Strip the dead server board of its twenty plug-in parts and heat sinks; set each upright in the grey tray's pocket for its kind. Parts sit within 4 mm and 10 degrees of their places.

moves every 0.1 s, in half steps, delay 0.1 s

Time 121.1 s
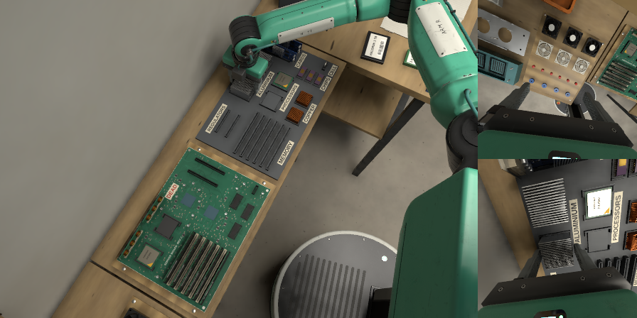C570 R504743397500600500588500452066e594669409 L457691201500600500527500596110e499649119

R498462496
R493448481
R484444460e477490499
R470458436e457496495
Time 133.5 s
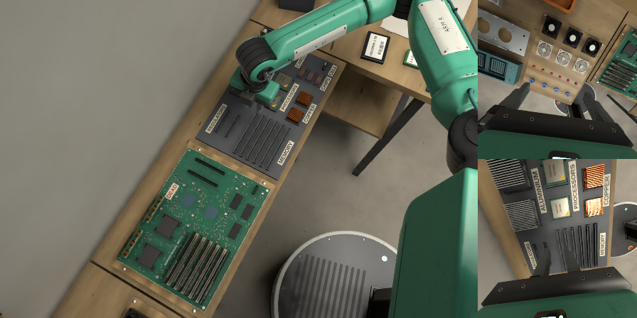C570 R505730368500600500588500452019e588668409 L457691201500600500527500596110e499649119

R428498421
R428498421
R428498421e398518460
R428498421
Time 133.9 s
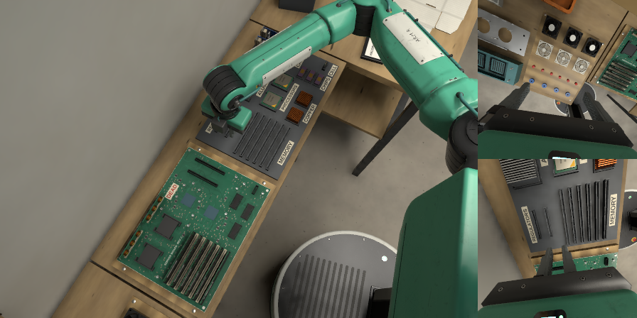C570 R488730350500600500588500452019e566673401 L457691201500600500527500596110e499649119

R429498423
R429498423
R428498424
R428498421
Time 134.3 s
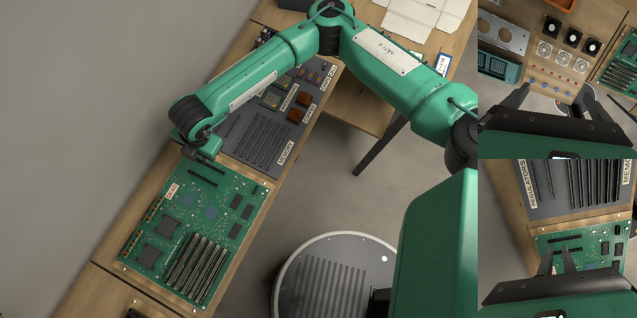C570 R472730333500600500588500452019e546676389 L457691201500600500527500596110e499649119

R429498423
R429498425
R429500425
R435504431
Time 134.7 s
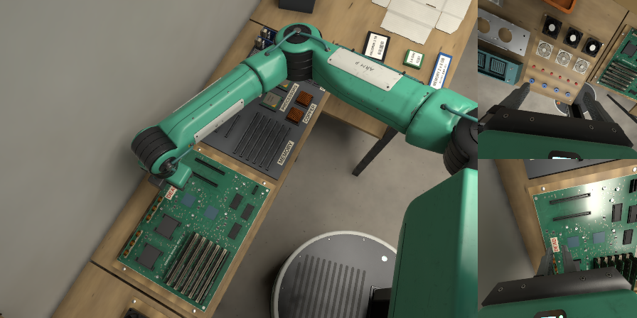C570 R457730319501600500588499452019e533677378 L457691201500600500527500596110e499649119

R445506441
R464510462
R483512480
R497508495
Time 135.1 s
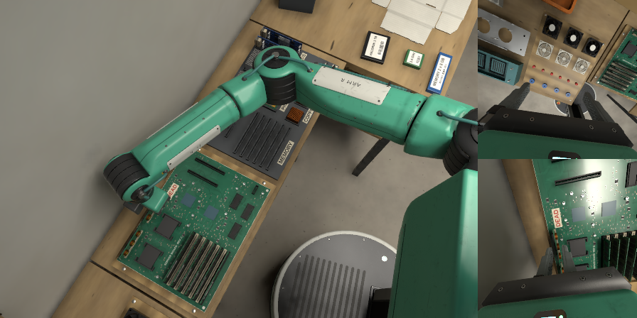C570 R446733307501600500588500452019e521678362 L457691200500600500527500596110e499649119

hold
R502498501
hold
R502500501
R502512501
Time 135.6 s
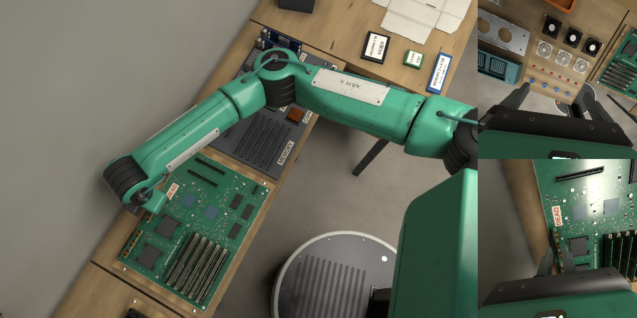C570 R446733307500600500588500452019e521678362 L457691201500600500527500596110e499649119

R503526503
R503524503
R502516501
R502508501
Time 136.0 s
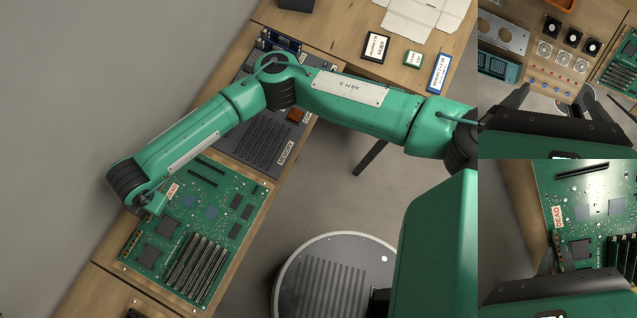C570 R446738307500600500588500452019e521680362 L457691201500600500527500596110e499649119

hold
hold
R503498500500500500481
hold
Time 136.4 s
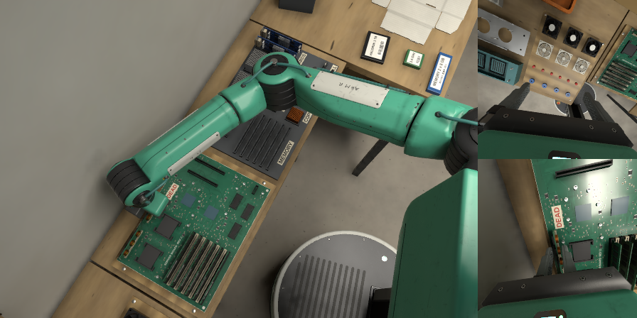C570 R446739307500600500588500452019e521680361 L457691201500600500527500596110e499649119

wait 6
R503496503
hold
hold
hold
R503490503
R503486503
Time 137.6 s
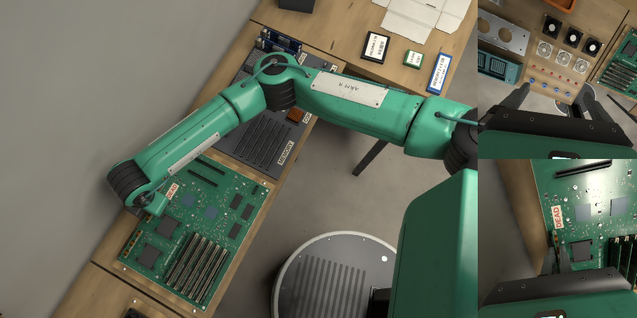C570 R446739307500600500588500452010e521680362 L457691201500600500527500596110e499649119

R503482503
R503478503
R503464503
R503456503
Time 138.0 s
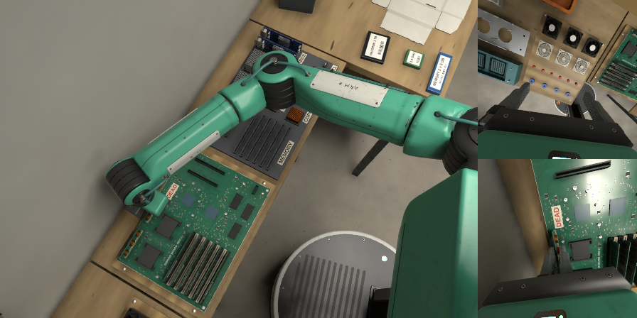C570 R446737307500600500588500452010e521679362 L457691201500600500527500596110e499649119

R506460508
R513464516
R533474538
R552484562
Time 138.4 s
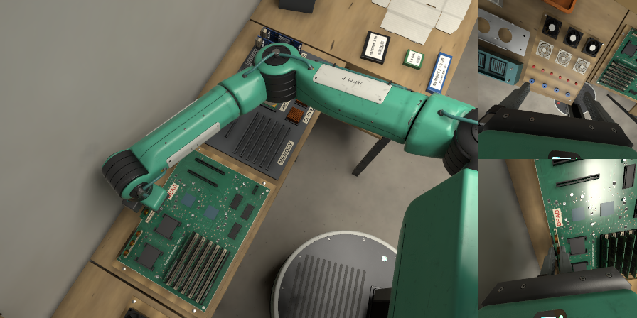C570 R448728309500600500588500452010e524675368 L456691201500600500527500596110e499649119

R565492578
R569496583
R570500585
R570500585
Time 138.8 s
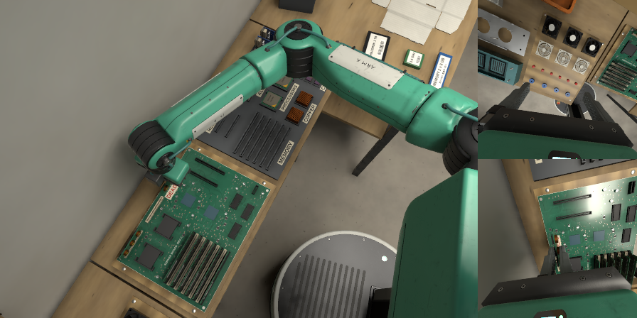C570 R462726326499600500588501452010e539675384 L457691201500600500527500596110e499649119

R570498585
R570498585
R570500585
R570500585
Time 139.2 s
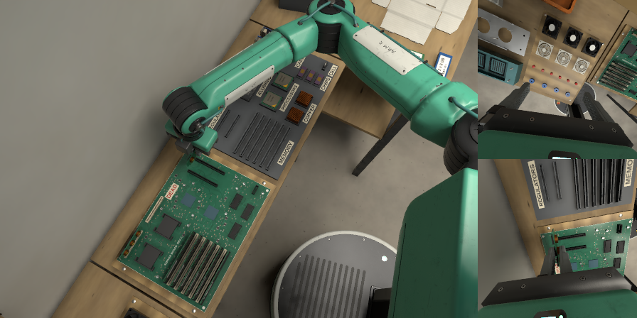C570 R475726342500600500588500452010e552673395 L457691201500600500527500596110e499649119

R569506583
R567516579
R554534563
R538548545
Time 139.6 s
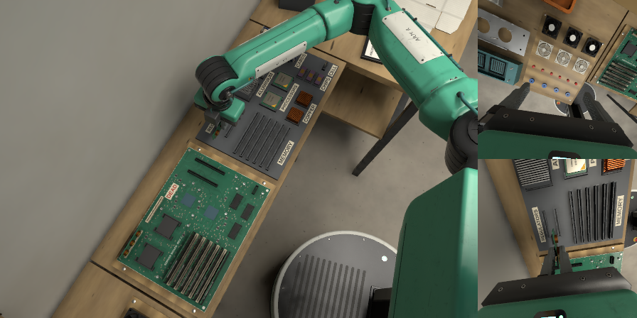C570 R490728361500600500588500452010e572671404 L457691201500600500527500596110e499649119

R521544525
R508530509
R503514500
hold
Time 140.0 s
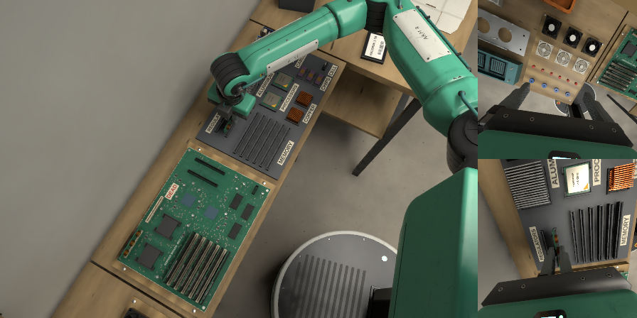C570 R495737367500600500588500452010e579672406 L457691201500600500527500596110e499649119

hold
hold
hold
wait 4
R501506498
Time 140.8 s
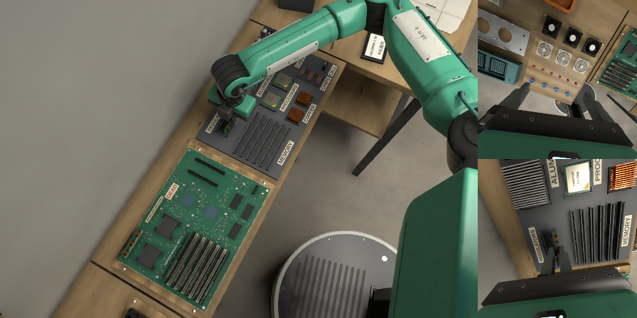C570 R495738367500600500588500452010e579673406 L457691201500600500527500596110e499649119

R500514497
R500516500
R502512501
R503510500
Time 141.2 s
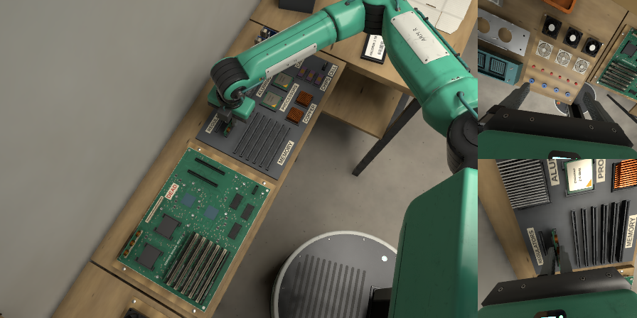C570 R495741367501600500588500452010e579674406 L457691201500600500527500596110e499649119

R501508498
R501504498
hold
hold
R503502500500500500510
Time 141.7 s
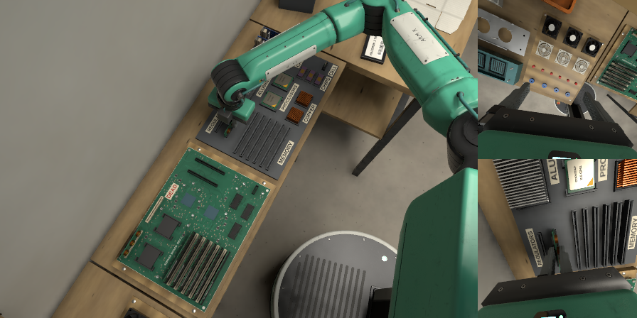C570 R495742367500600500588500452010e579674405 L457691201500600500527500596110e499649119

hold
hold
hold
hold
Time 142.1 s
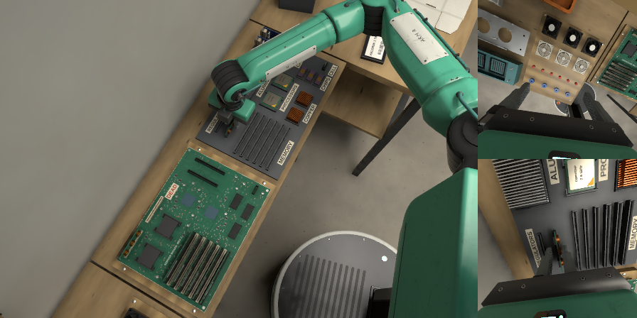C570 R495743367500600500588500452020e579675405 L457691201500600500527500596110e499649119

hold
R500478500
R498460496
R488448480
R472444461
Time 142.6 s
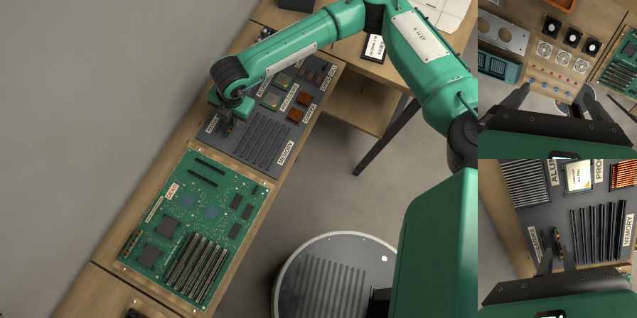C570 R495738366500600500588500452020e579673406 L457691201500600500527500596110e499649119

R455460439e430498478
R442480420
R438490412
R438496412
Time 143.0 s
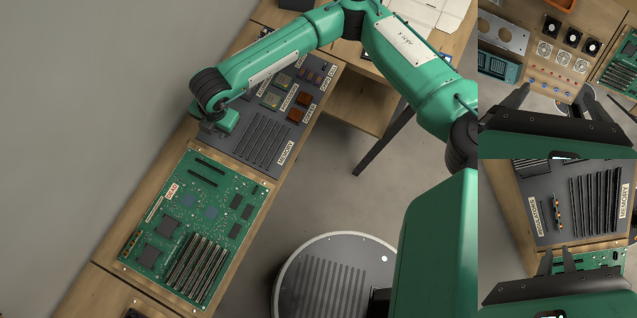C570 R484730352501600500588500452020e565673401 L457691201500600500527500596110e499649119

R438498412
R440498413
R440498413
R440498413
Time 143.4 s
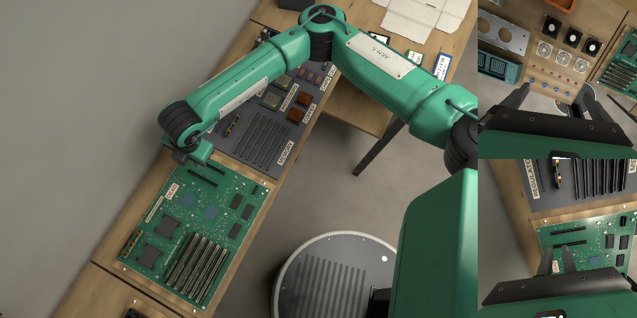C570 R468730330501600500588499452020e541677386 L457691201500600500527500596110e499649119

R438498412
R437498413
R437498413
R437498413
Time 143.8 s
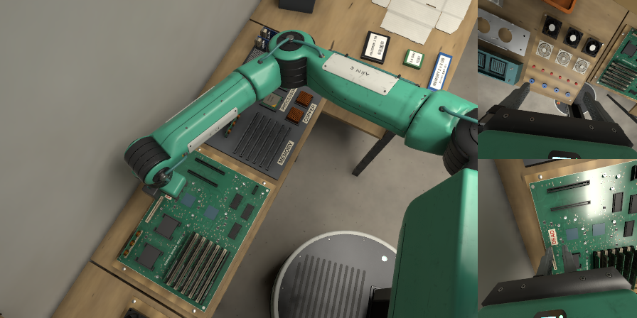C570 R455730313501600500588499452020e529677373 L457691201500600500527500596110e499649119

R438498415
R438498415
R446502424
R454506436500500503500
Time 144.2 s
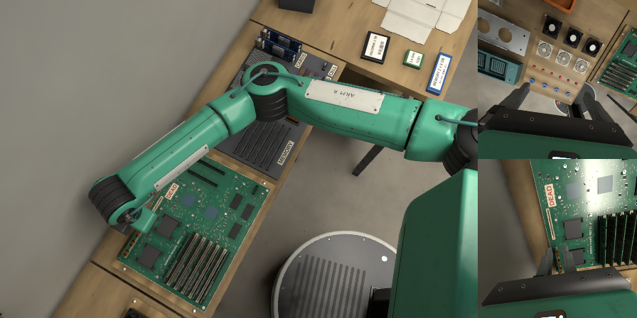C570 R439731292501600500588499452020e513676348 L457691200500600500527500596110e499649119

R469510456
R484512479
R494508495
hold
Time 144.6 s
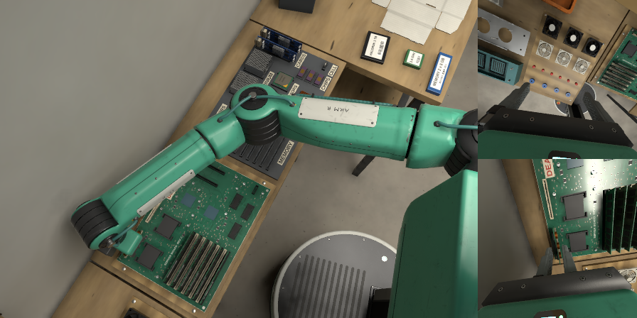C570 R434733285501600501588500452020e510676339 L457691201500600500527500596110e499649119

hold
R504498501
R504500501
R503512503
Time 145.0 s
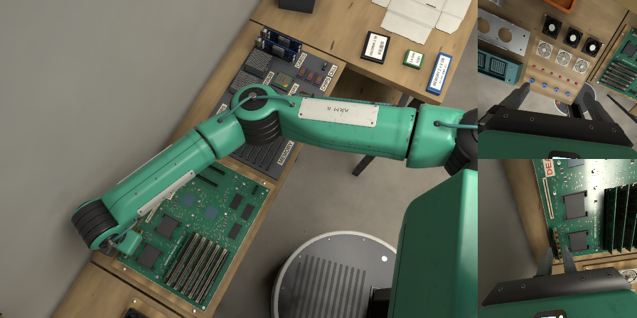C570 R434733285500600501588500452020e510676340 L457691201500600500527500596110e499649119

R503524503
R502524501
R502518501
hold
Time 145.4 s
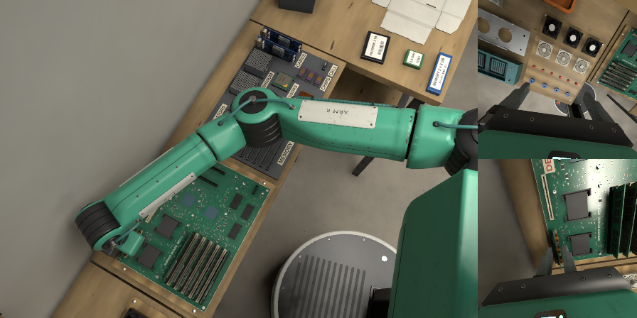C570 R434738285500600500588500452020e510678339 L457691201500600500527500596110e499649119

hold
R504498501500500500480
hold
hold
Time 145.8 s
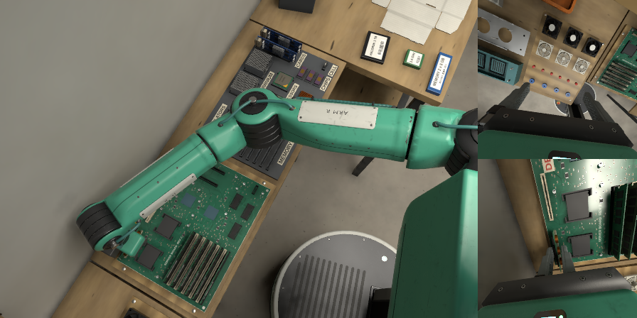C570 R434739285500600501588500452010e511678339 L457691201500600500527500596110e499649119

R502498501
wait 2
R502492501
R502486501
R502484501
R502480501
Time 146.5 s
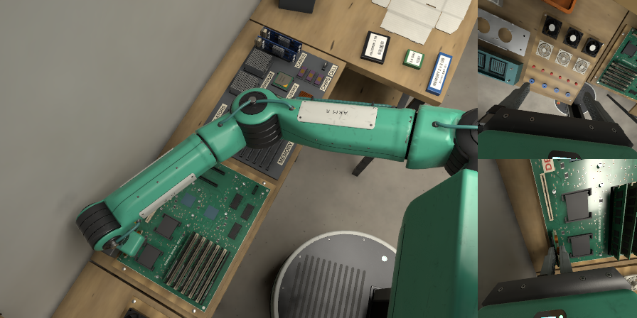C570 R434739285501600500588499452010e510678339 L456691201500600500527500596110e499649119

R505466504
R508454512
R526466537
R540476565
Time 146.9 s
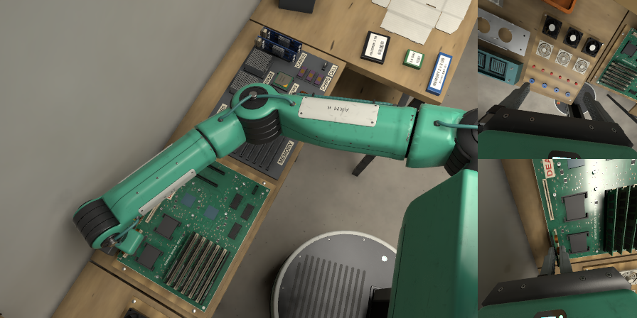C570 R435733286500600501588500452010e510676341 L457691200499600500527500596110e499649119

R550486581
R558494587
R559498588
R558498587
